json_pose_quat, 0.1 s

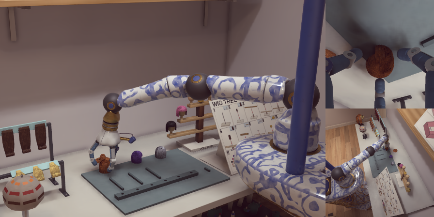R 618 398 43, 12 9 -99, -43 90 4, 62, tips 0 -39 147, 34 19 147, -33 20 146. Base. Camera -736 1090 747, 78 -55 -30, -58 -82 1
{"arm": {"position": [0.618, 0.398, 0.043], "rotation": [0.068, -0.219, 0.973, 0.033], "gripper": 0.062, "thumb": [0.000, -0.039, 0.147], "index": [0.034, 0.019, 0.147], "middle": [-0.033, 0.020, 0.146]}, "base": [0.000, 0.000, 0.000]}

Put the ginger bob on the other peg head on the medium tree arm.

{"arm": {"gripper": 0.052, "thumb": [0.000, -0.034, 0.147], "index": [0.030, 0.016, 0.147], "middle": [-0.030, 0.017, 0.146]}}
